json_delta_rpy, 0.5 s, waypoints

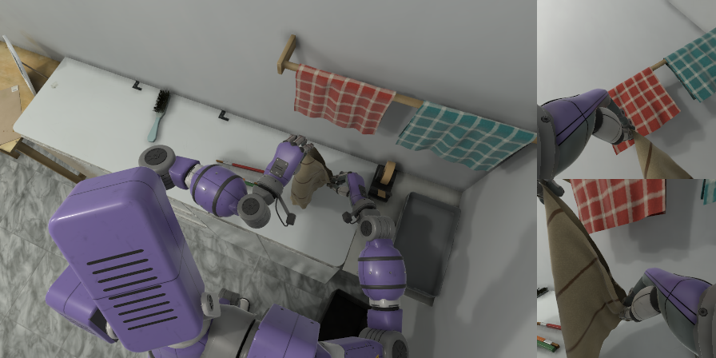R 531 -147 957, 10 72 -69, 98 6 21, 0, tips 14 41 125, 21 50 126, 4 50 126, -13 47 122. L 522 -65 1162, 80 -15 -59, -59 6 -81, 0, tips 15 -41 125, 23 -50 126, 4 -46 124, -12 -47 122. Base. Camera 144 -190 1965, 30 21 -93, 39 -92 -8

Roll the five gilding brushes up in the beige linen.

{"right": {"position": {"x": -9.0, "y": -22.8, "z": 31.4}, "rotation": {"roll": -8.0, "pitch": -10.1, "yaw": -3.5}, "thumb": {"thumb_x": 2.5, "thumb_y": 18.2, "thumb_z": -6.3}, "index": {"index_x": -0.9, "index_y": -10.7, "index_z": -3.9}, "middle": {"middle_x": 0.4, "middle_y": -5.2, "middle_z": -2.4}}, "left": {"position": {"x": -4.9, "y": 28.9, "z": -15.3}, "rotation": {"roll": -1.2, "pitch": 2.8, "yaw": -0.3}, "thumb": {"thumb_x": 1.4, "thumb_y": -16.0, "thumb_z": -6.2}, "index": {"index_x": -2.6, "index_y": 11.2, "index_z": -4.5}, "middle": {"middle_x": 0.1, "middle_y": 1.4, "middle_z": -0.6}}}
